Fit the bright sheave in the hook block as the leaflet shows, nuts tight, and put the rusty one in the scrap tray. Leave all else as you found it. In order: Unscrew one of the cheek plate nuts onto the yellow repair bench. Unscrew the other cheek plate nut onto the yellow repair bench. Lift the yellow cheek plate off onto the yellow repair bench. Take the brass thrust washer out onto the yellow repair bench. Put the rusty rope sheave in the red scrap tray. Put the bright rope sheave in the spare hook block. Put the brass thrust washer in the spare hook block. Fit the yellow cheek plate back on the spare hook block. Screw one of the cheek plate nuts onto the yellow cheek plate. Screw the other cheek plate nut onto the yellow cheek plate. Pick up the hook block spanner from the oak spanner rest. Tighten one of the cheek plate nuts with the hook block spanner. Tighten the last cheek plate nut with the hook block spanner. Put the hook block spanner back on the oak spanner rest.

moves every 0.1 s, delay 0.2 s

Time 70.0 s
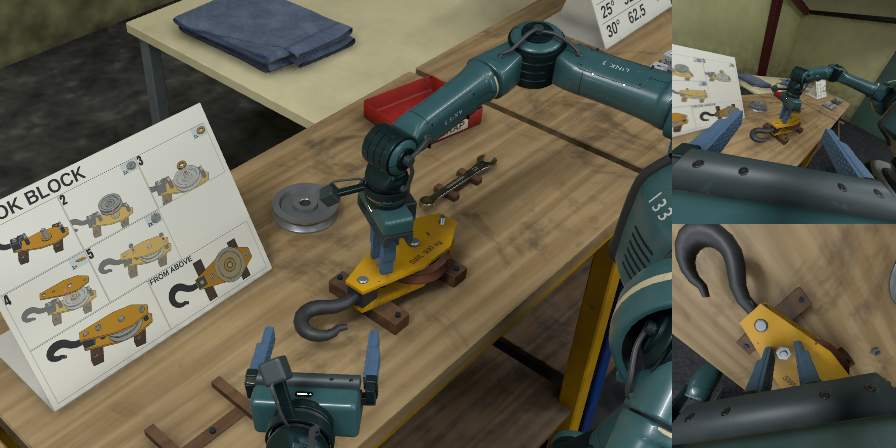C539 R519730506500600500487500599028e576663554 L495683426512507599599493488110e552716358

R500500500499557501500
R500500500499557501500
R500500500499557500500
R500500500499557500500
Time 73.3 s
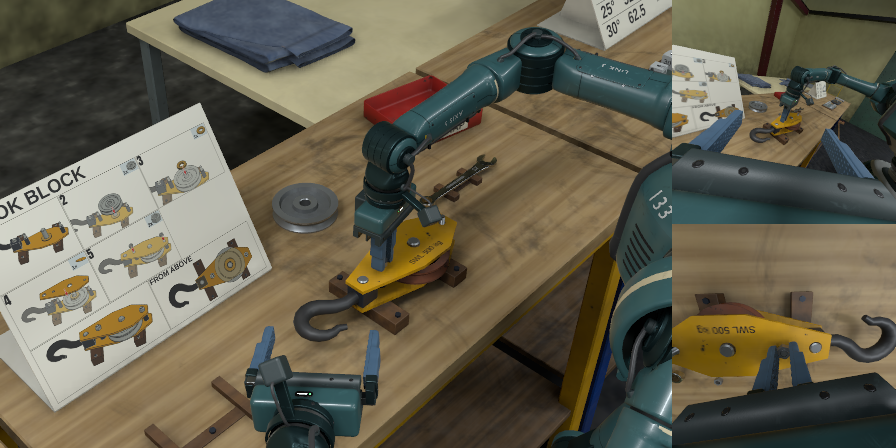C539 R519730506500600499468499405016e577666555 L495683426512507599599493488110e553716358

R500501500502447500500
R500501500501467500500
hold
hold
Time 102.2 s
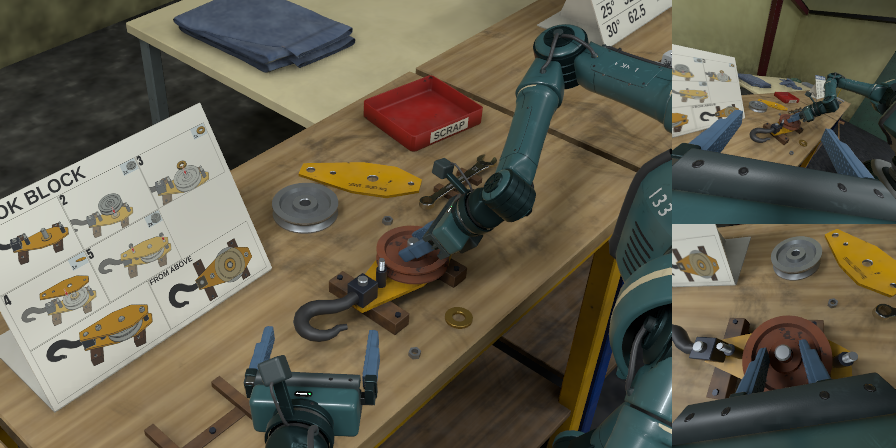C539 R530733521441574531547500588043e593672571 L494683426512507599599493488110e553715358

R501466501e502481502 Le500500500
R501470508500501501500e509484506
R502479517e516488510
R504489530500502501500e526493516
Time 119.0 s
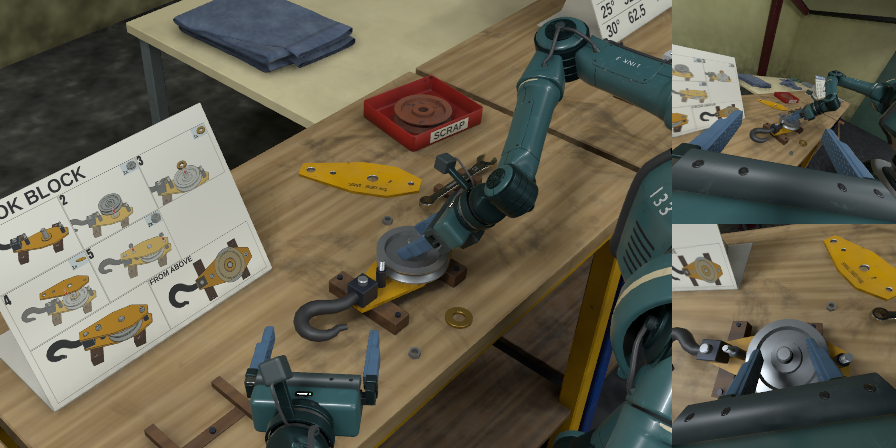C539 R531729521439573532547500588060e593668571 L495683426512507599599493488110e553715358

R512494481499500498500e489496492
R518503472498500497500e483501486
R523511466498500496500e479508482
R525516464498500495500e477514477
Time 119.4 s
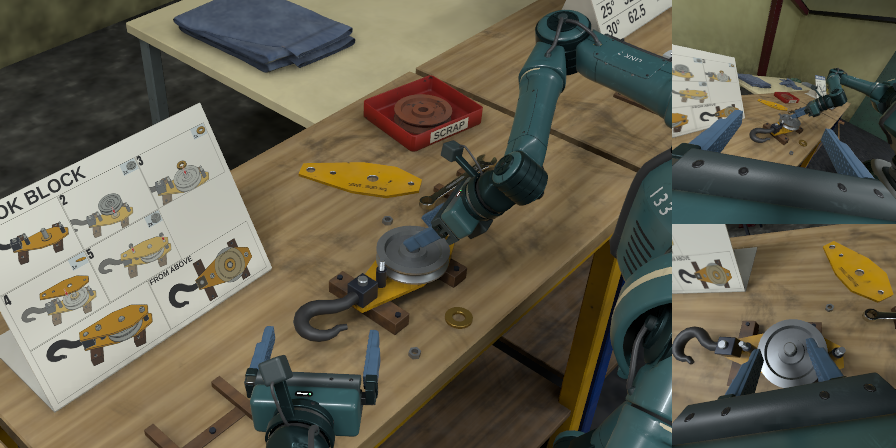C539 R535724515441574531547500588060e588666567 L495683426512507599599493488110e553715359

R524522465498500495500e477518473
R522526468498500496500
R516524478498500497500
R509517487499500498500
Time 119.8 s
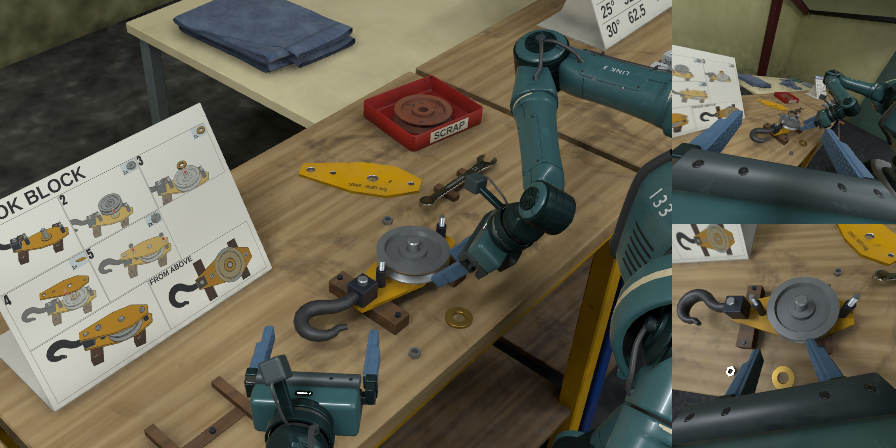C539 R547734498447580528547500588060e579674556 L495683426512507599599493488110e553715358

R505510493
R502504497500500499500
R501501499
hold
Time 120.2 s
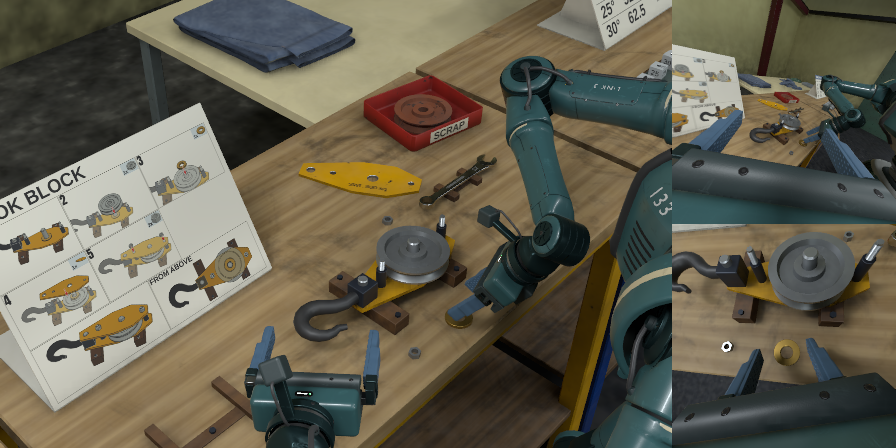C539 R549739494448581528547500588060e577679553 L495683426512507599599493488110e553715358

R500500500
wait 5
R499501501
hold
R500500500
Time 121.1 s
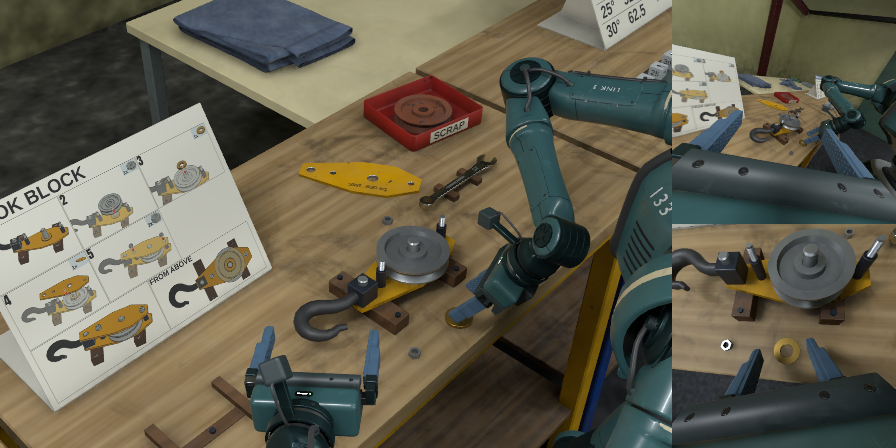C539 R549739494449581528547500588060e577679553 L495683426512507599599493488110e553715358

hold
R500501500
R498506501499500500500
R497512503
R497515503500500499500
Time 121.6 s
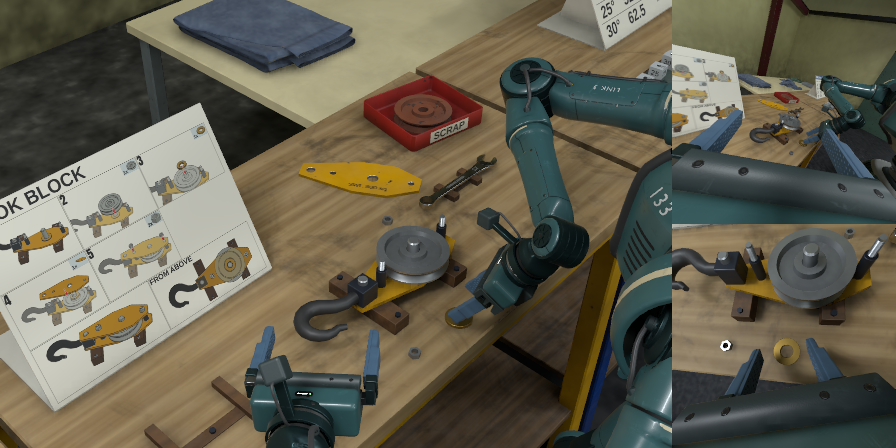C539 R549740494449581527547500588060e577679553 L495683426512507599599493488110e553715358

R497515503500500499500
R498511502
R499507501
hold
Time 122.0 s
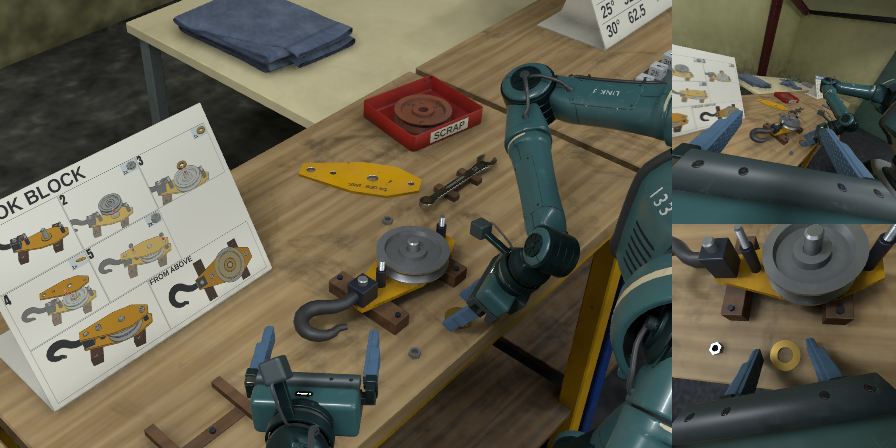C539 R548746495449582527547500588060e578682554 L495683426512507599599493488110e553715358

hold
R500500500500500500460
R500500500500500500460
R500500500500500500460
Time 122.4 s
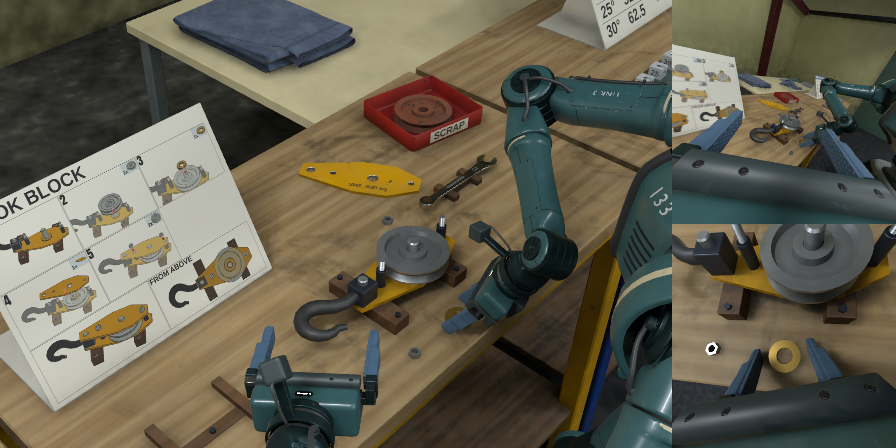C539 R548747495449582527547500588049e578683554 L495683426512507599599493488110e553715358

R500500500500500500460
R500500500500500500490
R500500500500500500490
R500500500500500500490
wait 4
R500496500
R500491500
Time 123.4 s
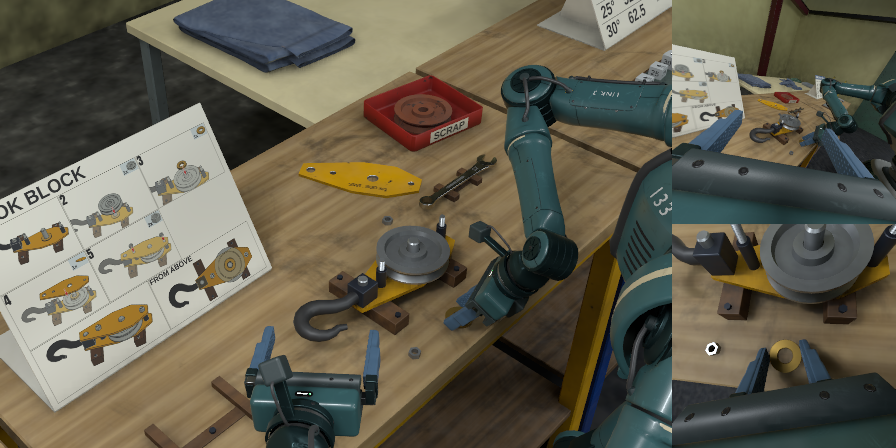C539 R548747495449582527547500588043e578683554 L495683426512507599599493488110e553715358

R500483500
R500476499e498486502
R499472499e498483503
R498472502e500482504
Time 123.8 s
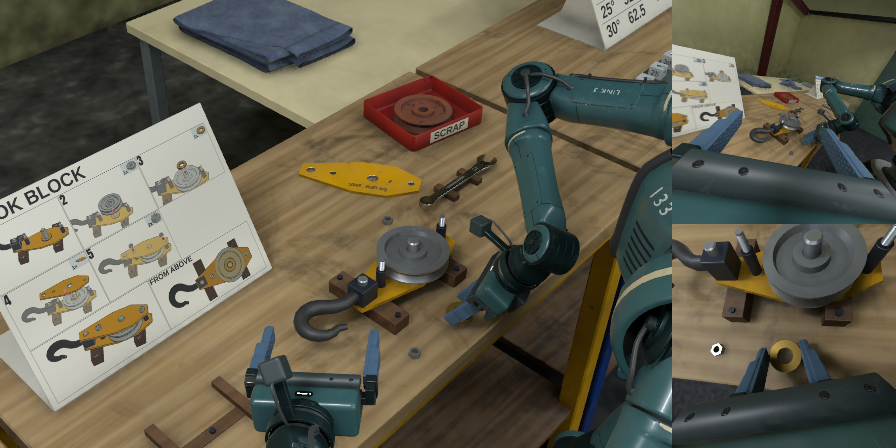C539 R548741495449582527547500588043e578679555 L495683426512507599599493488110e553715358

R494474509500498500500
R488478517499495500500
R481484528499492500500
R475487537500489500500
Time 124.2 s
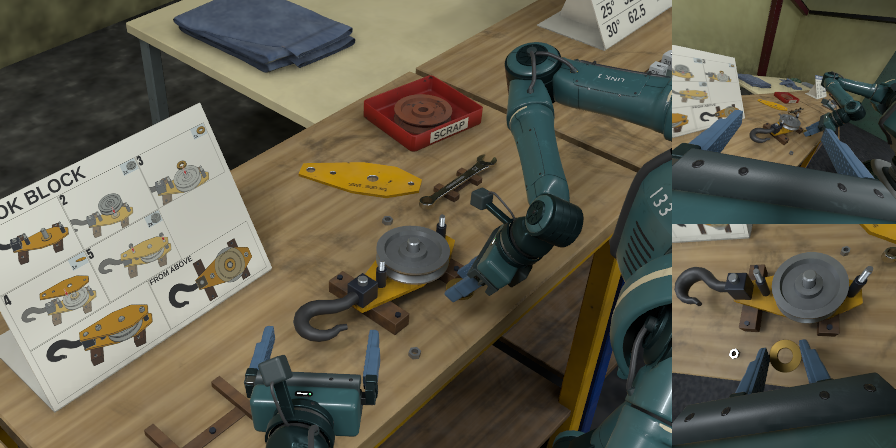C539 R546730498449582526544500590043e581671560 L495683426512507599599493488110e553715358

R473489540500488500500
R475490538499489500500
R482493528500492501500
R490496516500495501500e513494507
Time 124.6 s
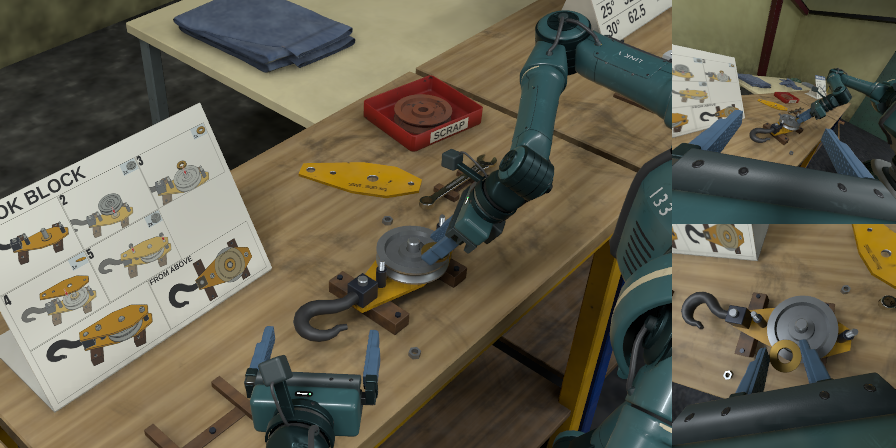C539 R535724514446582517530500596043e597665574 L495683426512507599599493488110e553715358

R495498508
R498499504500499500500
hold
R500500500
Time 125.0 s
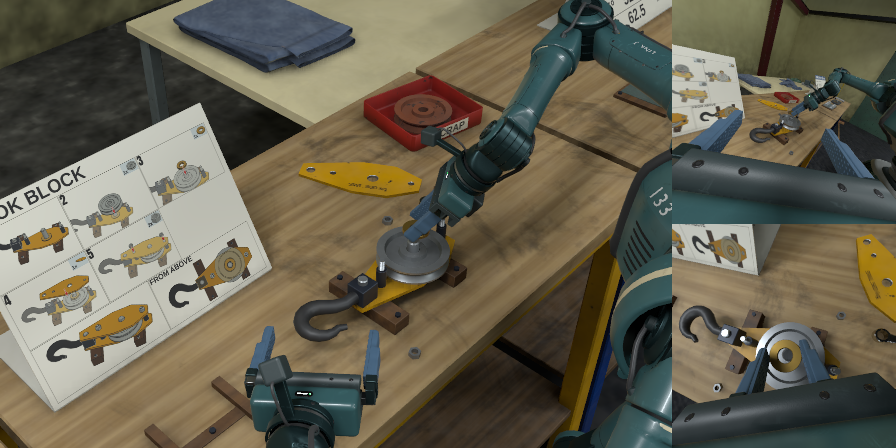C539 R531723520444582513523501597043e601663576 L495683426512507599599493488110e553715358

hold
hold
R500505500501500500500
R499510500
R499512501
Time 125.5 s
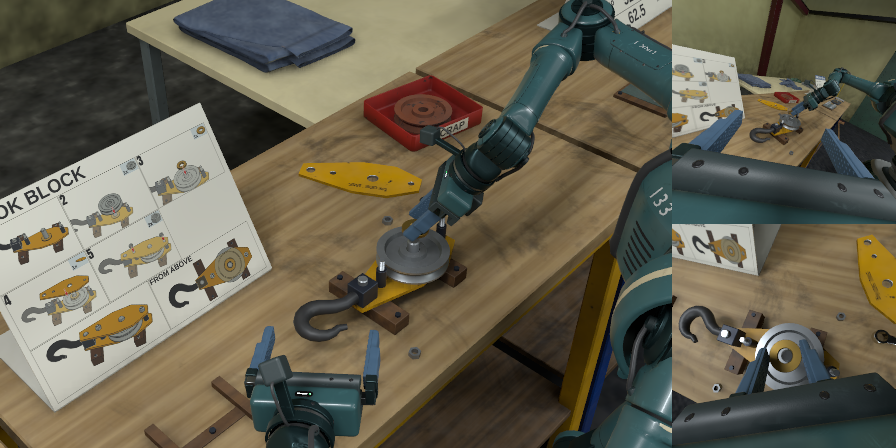C539 R531724520444582513523500597043e601664576 L495683426512507599599493488110e553715358

R500512501500499500500
R500513500
R500514500
R500513501
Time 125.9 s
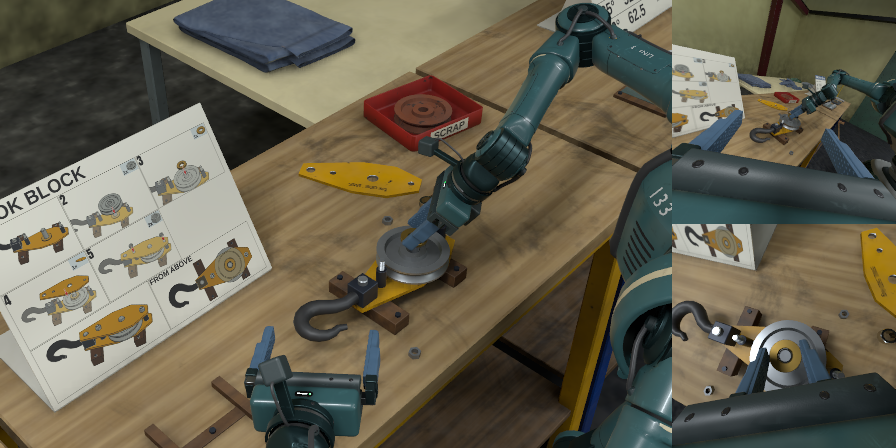C539 R530729520444582512522500598043e601667576 L495683426512507599599493488110e553715358

R500510501
hold
R501503501
hold
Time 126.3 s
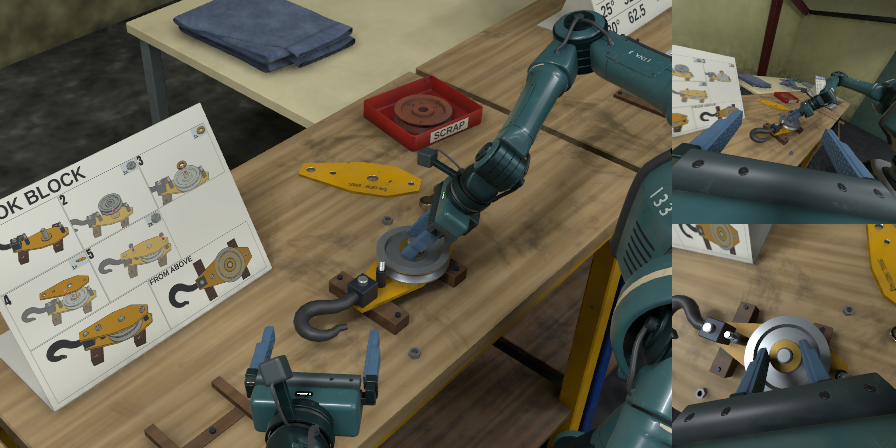C539 R530732520443582513522500598043e601669576 L495683426512507599599493488110e553715358

hold
R501502501500500499510
R501500501500500499517
hold
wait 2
